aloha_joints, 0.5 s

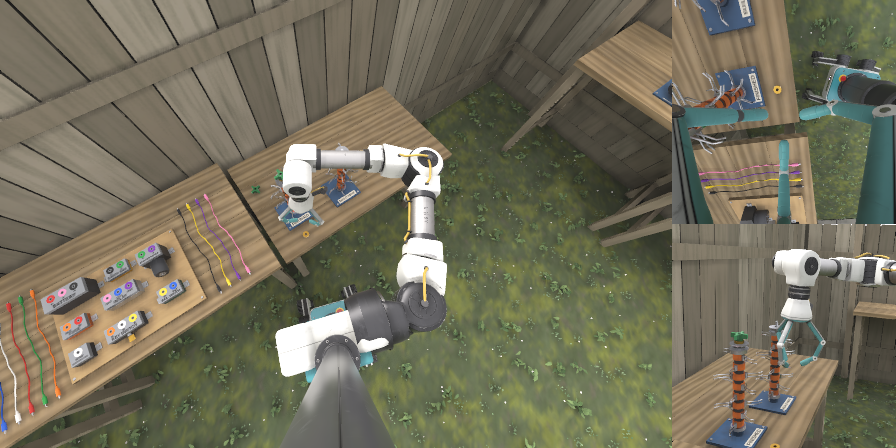R joints 88 30 -85 107 -93 91 97, 436 -1 267, 3 5 -100, -94 35 -1, 49, tips 0 -31 176, 27 15 175, -27 15 175. Torso joints 384. Base. Camera 50 -21 1163, 35 -9 -93, -27 -96 0
[1.537, 0.519, -1.485, 1.862, -1.619, 1.589, 1.693, 0.28, 0.000, -0.031, 0.176, 0.027, 0.015, 0.175, -0.027, 0.015, 0.175, 0.384, 0.000, 0.000, 0.000]

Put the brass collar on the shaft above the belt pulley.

[1.330, 0.524, -1.593, 1.857, -1.886, 1.381, 2.006, 0.18, 0.000, -0.023, 0.167, 0.018, 0.011, 0.167, -0.018, 0.011, 0.166, 0.384, 0.000, 0.000, 0.000]
